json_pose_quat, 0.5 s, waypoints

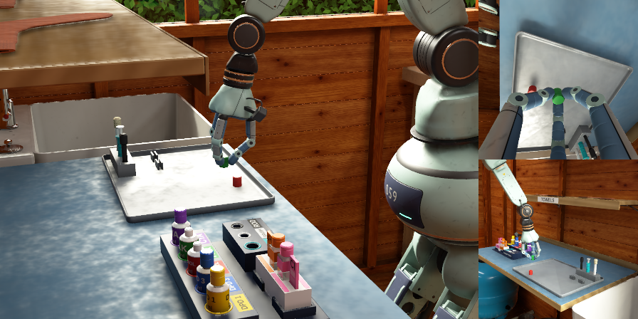R 434 -78 86, 20 -1 -98, 96 -22 19, 14, tips 0 -15 146, 13 8 147, -13 8 146. Base. Camera 778 1164 512, -27 -91 -32, -96 29 -1
{"arm": {"position": [0.434, -0.078, 0.086], "rotation": [0.064, 0.777, 0.621, 0.075], "gripper": 0.014, "thumb": [0.000, -0.015, 0.146], "index": [0.013, 0.008, 0.147], "middle": [-0.013, 0.008, 0.146]}, "base": [0.000, 0.000, 0.000]}

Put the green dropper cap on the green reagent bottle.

{"arm": {"position": [0.492, 0.046, 0.107], "rotation": [0.057, 0.781, 0.618, 0.074], "gripper": 0.000, "thumb": [0.000, -0.002, 0.140], "index": [-0.004, -0.003, 0.137], "middle": [0.002, -0.001, 0.137]}}
